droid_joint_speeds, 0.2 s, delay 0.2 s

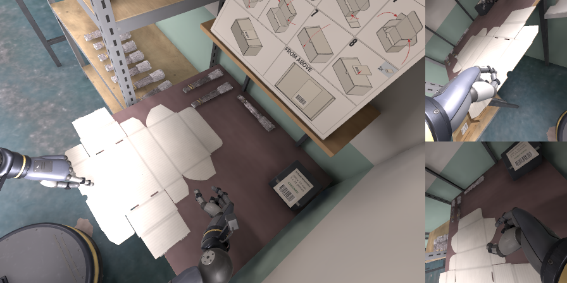R joints 55 27 -25 49 77 -62 46, 743 -225 880, 7 92 -38, 85 -26 -47, 30, tips 15 16 124, 15 77 125, 6 44 74, -10 40 66, -21 39 60. L joints 24 23 -44 127 18 -92 31, 432 53 802, 0 0 -100, -91 41 0, 0, tips 33 -79 94, 29 -110 121, 5 -40 64, -10 -38 59, -22 -38 55. Torso joints 618. Base. Camera 582 -327 1528, 37 30 -88, 79 -61 13

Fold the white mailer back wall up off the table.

[-0.01, -0.12, 0.08, -0.15, 0.00, 0.11, 0.55, 0.74, 0.001, -0.001, 0.000, -0.001, 0.007, 0.000, -0.005, 0.000, -0.002, 0.000, 0.000, 0.000, 0.000, 0.000, 0.000, -0.07, 0.03, -0.02, -0.07, -0.04, 0.14, -0.02, 1.00, 0.000, 0.000, 0.000, 0.000, 0.000, 0.000, 0.000, 0.000, 0.000, 0.000, 0.000, 0.000, 0.000, 0.000, 0.000, 0.000, 0.000, 0.000, 0.00]
